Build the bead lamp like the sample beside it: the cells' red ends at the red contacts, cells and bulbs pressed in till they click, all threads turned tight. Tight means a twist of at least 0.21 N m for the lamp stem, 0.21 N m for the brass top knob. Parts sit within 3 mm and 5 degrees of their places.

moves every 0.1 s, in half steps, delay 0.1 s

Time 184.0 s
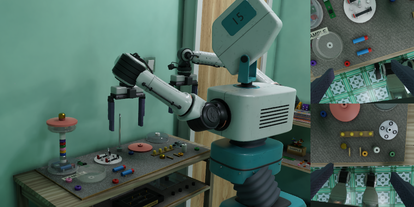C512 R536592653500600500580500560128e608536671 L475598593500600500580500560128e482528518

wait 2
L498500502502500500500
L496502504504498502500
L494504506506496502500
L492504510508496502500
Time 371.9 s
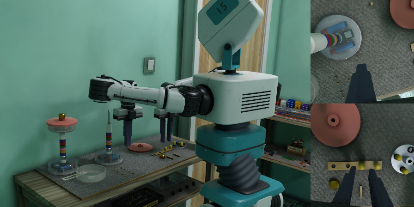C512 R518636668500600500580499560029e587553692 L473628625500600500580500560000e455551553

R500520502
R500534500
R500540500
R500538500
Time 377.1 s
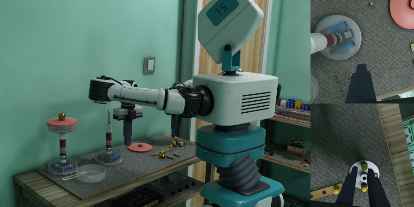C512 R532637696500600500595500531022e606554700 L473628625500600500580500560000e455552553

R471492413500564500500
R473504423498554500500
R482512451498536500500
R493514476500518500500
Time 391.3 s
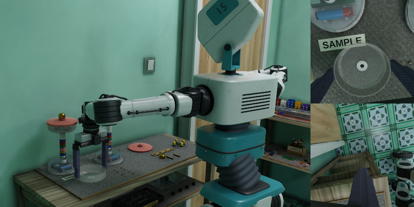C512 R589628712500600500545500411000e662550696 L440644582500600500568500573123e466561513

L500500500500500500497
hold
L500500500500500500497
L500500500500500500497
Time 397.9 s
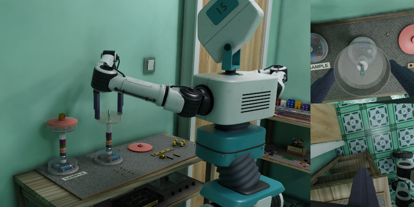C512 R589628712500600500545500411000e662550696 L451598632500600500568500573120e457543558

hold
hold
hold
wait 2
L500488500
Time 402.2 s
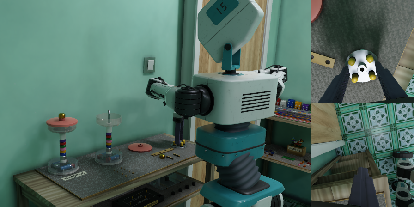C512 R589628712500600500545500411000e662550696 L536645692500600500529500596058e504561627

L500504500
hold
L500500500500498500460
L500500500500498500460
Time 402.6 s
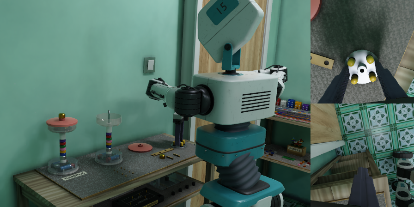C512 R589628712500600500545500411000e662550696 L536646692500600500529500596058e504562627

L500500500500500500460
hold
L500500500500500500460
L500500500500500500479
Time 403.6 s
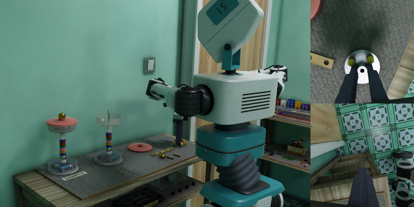C512 R589628712500600500545500411000e662550696 L536646692500600500529500596021e504562627

L477458487500496500500
L457444474500492500500
L436436462500490498500
L424436455500488498500
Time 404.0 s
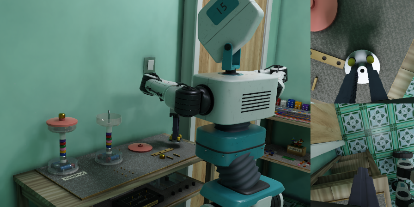C512 R589628712500600500545500411000e662550696 L530636688500600501525500597021e498557624

L418436453498486500500e432454447
L418436451498486500500e440452444
L418436451498486500500
L416436451498486500500
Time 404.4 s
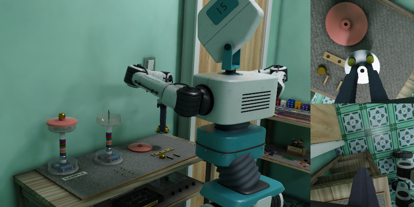C512 R589628712500600500545500411000e662550696 L512622678500600501515499599021e482546612

L416436453498486500500
L418436451498486500500
L418436451498486502500
L418434453498486502500
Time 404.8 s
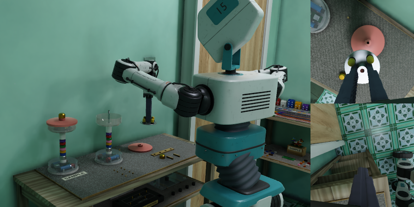C512 R589628712500600500545500411000e662550696 L493608667500600501504499600021e471540597

L418436453498486500500
L418436451500486500500
L418436451500486500500e486476447
L420436453498486500500
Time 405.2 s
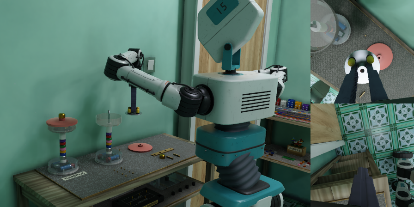C512 R589628712500600500545500411000e662550696 L475593656500600501493499600021e465535584

L426444457498488502500
L434454463500490502500
L455472476500492500500
L477488487
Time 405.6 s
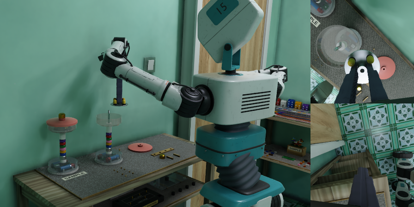C512 R589628712500600500545500411000e662550696 L459582647501600501484500599021e463531575

L492498496
hold
hold
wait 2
L496502488
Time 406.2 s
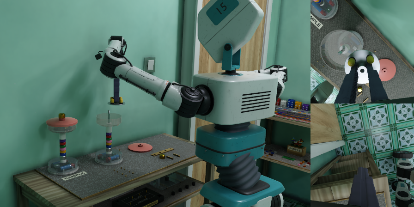C512 R589628712500600500545500411000e662550696 L457581646501600500483500599021e463531574

L489502474
L480502461
L478502453
L478504451
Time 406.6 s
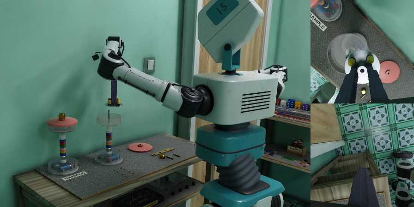C512 R589628712500600500545500411000e662550696 L454582640500600500483500599021e461532569

L480504455
L487508470
L494512488
L498518498498498502500
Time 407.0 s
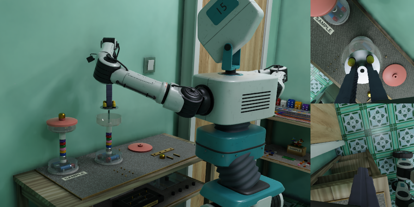C512 R589628712500600500545500411000e662550696 L451583632501600500483500599021e459535560

L500520500e500500496
L500522500500500500500
L500524500
L500522500
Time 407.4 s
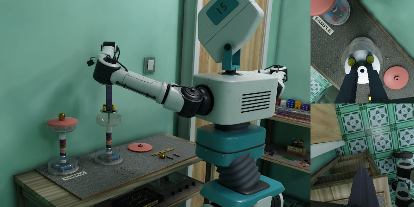C512 R589628712500600500545500411000e662550696 L451588632500600500483500599021e459536559

L500514500
L500508500
hold
hold
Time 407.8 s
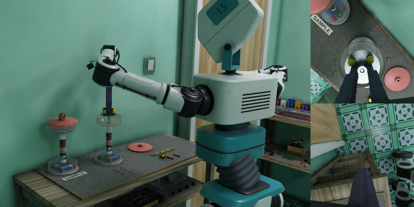C512 R589628712500600500545500411000e662550696 L451591632500600500483500599021e458537559

hold
L500512500
L500526500
L500538500
L500544500500500500510
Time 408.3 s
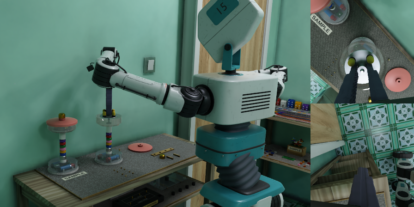C512 R589628712500600500545500411000e662550696 L451594632500600500483500599021e458538558

L500534500500500500506
L500518500
hold
hold
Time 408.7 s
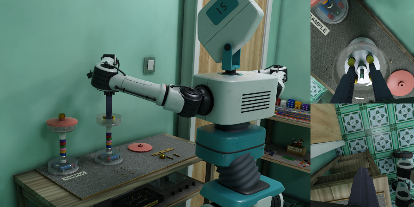C512 R589628712500600500545500411000e662550696 L451601632500600500483500599031e457541558

L500500500
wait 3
L500490500
L500476500
L502450498
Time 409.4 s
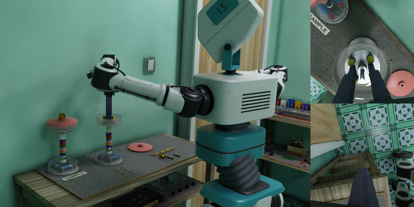C512 R589628712500600500545500411000e662550696 L451601632500600500483500599027e457541558

L506434498500502500500
L518440511e511468516
L533460533500502500517
L548494556
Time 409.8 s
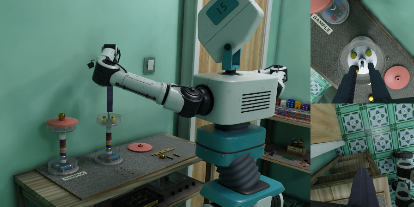C512 R589628712500600500545500411000e662550696 L452588632500600500484500599027e458536559

L555524572500502500500
L557548574
L555560570500502500500
L551570566500504500500
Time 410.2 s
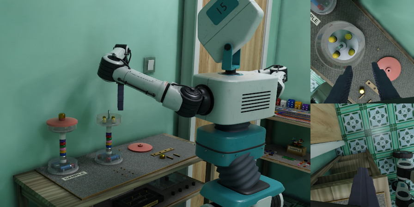C512 R589628712500600500545500411000e662550696 L464592647500600500485500599044e461535573

L547576564e516520559
L542582560502502500500
L540584556
L540586556
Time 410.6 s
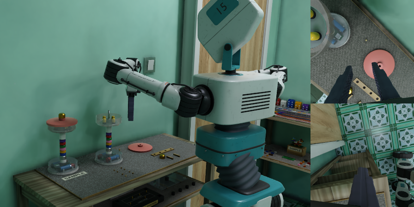C512 R589628712500600500545500411000e662550696 L475609661500600499487501599044e465540587

L538586555
L534582549502502500500
L530574541
L519552525
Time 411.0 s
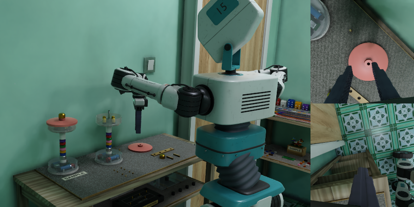C512 R589628712500600500545500411000e662550696 L483628673500600499488501599044e470550600

L508532512
L502514504
hold
hold
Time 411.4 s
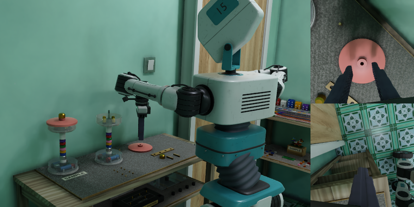C512 R589628712500600500545500411000e662550696 L486636676500600500488500599044e473554604

L498508500
L498518500
L498530500
L500538500
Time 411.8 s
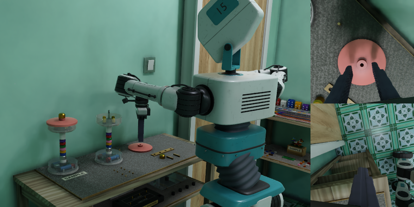C512 R589628712500600500545500411000e662550696 L485639677500600500488500599044e473555604

L500536498
L500526500
L500512500
hold
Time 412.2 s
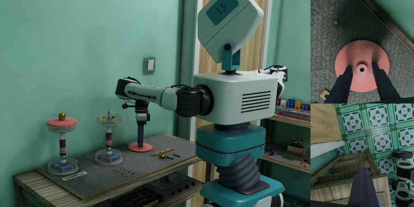C512 R589628712500600500545500411000e662550696 L485646676500600500488500599044e473559605

L500500500
L500500500500500500460
L500500500500500500460
L500500500500500500460
hold
L500500502500500500474
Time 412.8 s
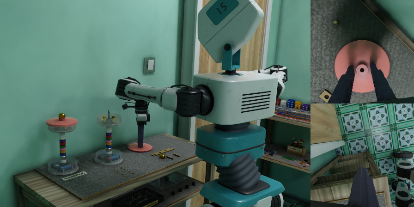C512 R589628712500600500545500411000e662550696 L485646676500600500488500599026e473559605

hold
hold
hold
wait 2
L500488498
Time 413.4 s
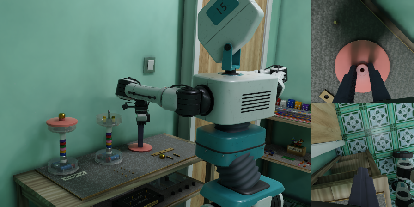C512 R589628712500600500545500411000e662550696 L485646676500600500488500599026e473559605

L498472496
L490446490
L481422483e485454477
L471402475e483442469
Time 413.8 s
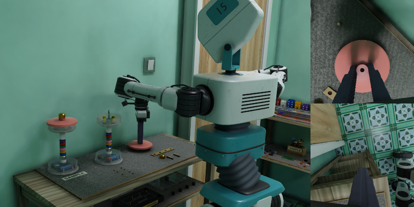C512 R589628712500600500545500411000e662550696 L485640675500600500488500599026e472556603

L467394469
L467392467
L465392467
L465392467
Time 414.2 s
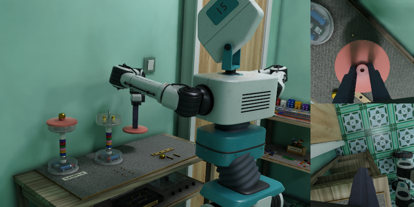C512 R589628712500600500545500411000e662550696 L478617669500600501488499599026e468544595

L465392467
L463396465
L461402466
L456422460
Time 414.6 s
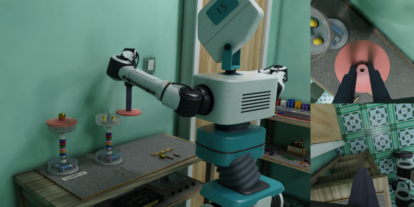C512 R589628712500600500545500411000e662550696 L470593662500600501488499599026e466535587

L454448458
L465476467
L479496483e497494484
L492502492
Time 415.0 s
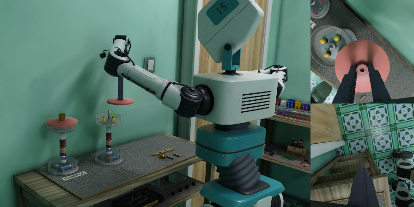C512 R589628712500600500545500411000e662550696 L461580653500600500488500599026e465531580

hold
hold
hold
hold
L494502490
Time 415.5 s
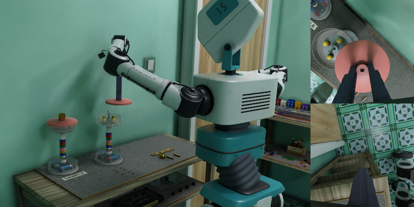C512 R589628712500600500545500411000e662550696 L459580652500600500488500599026e465530579

L489502474
L482500459
L478500451
L476502447
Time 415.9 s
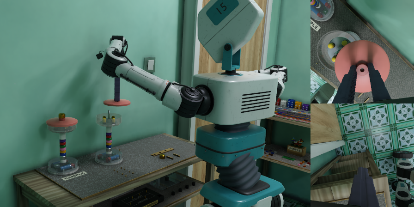C512 R589628712500600500545500411000e662550696 L457581647500600500488500599026e463531574

L478502445
L480504449
L482510457
L487524474
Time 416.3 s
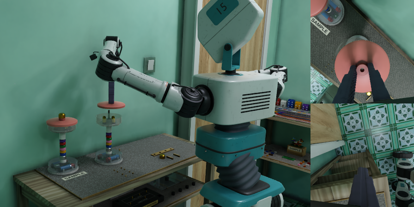C512 R589628712500600500545500411000e662550696 L452582635500600500488499599026e460533563

L494536490
L500538498
L500532500
L500524500
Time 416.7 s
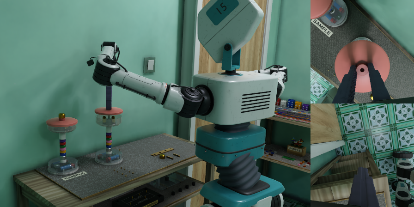C512 R589628712500600500545500411000e662550696 L451588632500600500488500599026e458537559

L500514500
hold
hold
hold
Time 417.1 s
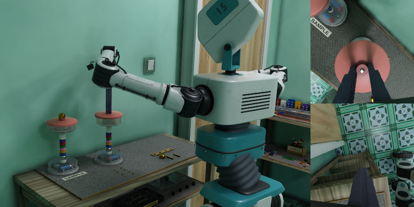C512 R589628712500600500545500411000e662550696 L450592632500600500488500599026e458538559

L500504500
L500508500500500500510
L500508500
L500508500e500498500
Le502492498
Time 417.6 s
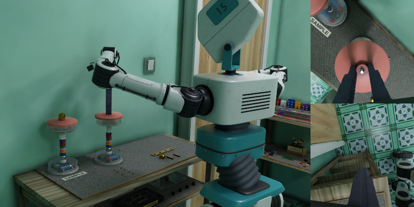C512 R589628712500600500545500411000e662550696 L450593632500600500488500599026e458539558

hold
hold
hold
hold
L502490500
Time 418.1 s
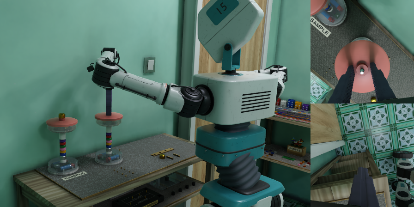C512 R589628712500600500545500411000e662550696 L450594632500600500488500599036e458538558

L506480500500496500500
L520476503500478500500
L540476508500458500500
L565488513500436500500
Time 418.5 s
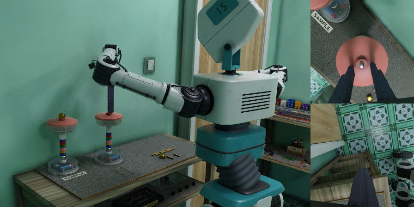C512 R589628712500600500545500411000e662550696 L454590632500600500476500597036e458536559

L581500517500418500506
L589508519500408498500
L589510519500406498500e513474524
L585520517500406498500e513474524
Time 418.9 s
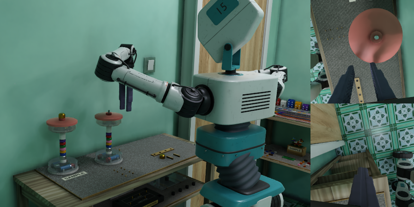C512 R589628712500600500545500411000e662550696 L472590636500600500424500565036e460533562

L579532515502406500500e511482526
L567550513502406500500e509492526
L559566512500406498500e507498530
L555574512500406498500e507500534
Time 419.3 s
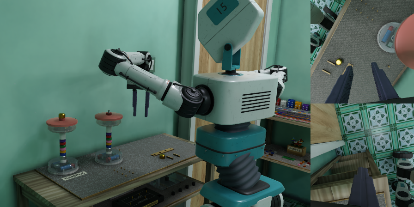C512 R589628712500600500545500411000e662550696 L488599639499600500400499499042e463528568

L555574512502406498500
L554574510502406500500
L552574510500404500500
L553574512502404500500
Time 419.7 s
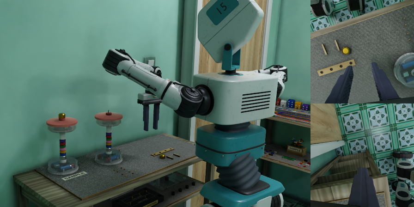C512 R589628712500600500545500411000e662550696 L500615642499600500425499433042e465529577

L553574512502408500500e524502555
L548570510500416498500e526504555
L540564508500430498500
L526548505502454500500
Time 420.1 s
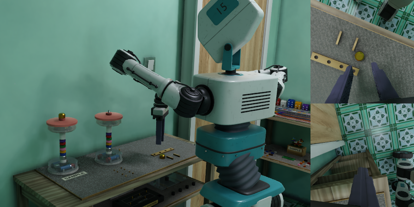C512 R589628712500600500545500411000e662550696 L511632644500600499483499402042e470530590

L512528502502476500500
L504512500
hold
L500500502
